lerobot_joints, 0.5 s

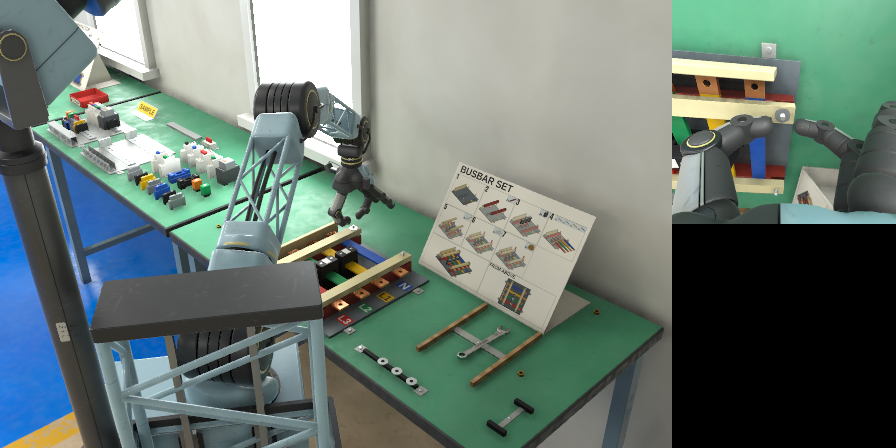R joints 19 55 -7 67 7 58 29, 843 -324 89, 0 0 -100, 57 -82 0, 24, tips 0 -25 158, 30 123 159, 0 23 160, -30 125 157. Torso joints 480. Base. Camera -882 -93 1066, 86 -9 -49, -13 -99 -4
{"j1.pos": 19.1, "j2.pos": 55.1, "j3.pos": -6.6, "j4.pos": 66.9, "j5.pos": 6.6, "j6.pos": 58.3, "j7.pos": 28.7, "grip.pos": 16, "thumb_x.pos": 0.0, "thumb_y.pos": -24.9, "thumb_z.pos": 157.6, "index_x.pos": 30.3, "index_y.pos": 122.9, "index_z.pos": 158.7, "middle_x.pos": 0.0, "middle_y.pos": 22.6, "middle_z.pos": 160.0, "ring_x.pos": -30.3, "ring_y.pos": 125.0, "ring_z.pos": 156.6, "t1.pos": 480.4, "forward.pos": 0.0, "left.pos": 0.0, "turn_left.pos": 0.0}

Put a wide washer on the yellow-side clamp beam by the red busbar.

{"j1.pos": 19.2, "j2.pos": 53.5, "j3.pos": -6.6, "j4.pos": 69.6, "j5.pos": 6.6, "j6.pos": 57.3, "j7.pos": 28.2, "grip.pos": 16, "thumb_x.pos": 0.0, "thumb_y.pos": -24.7, "thumb_z.pos": 157.7, "index_x.pos": 30.3, "index_y.pos": 125.3, "index_z.pos": 156.3, "middle_x.pos": 0.0, "middle_y.pos": 22.7, "middle_z.pos": 159.9, "ring_x.pos": -30.3, "ring_y.pos": 124.8, "ring_z.pos": 156.5, "t1.pos": 480.5, "forward.pos": 0.0, "left.pos": 0.0, "turn_left.pos": 0.0}
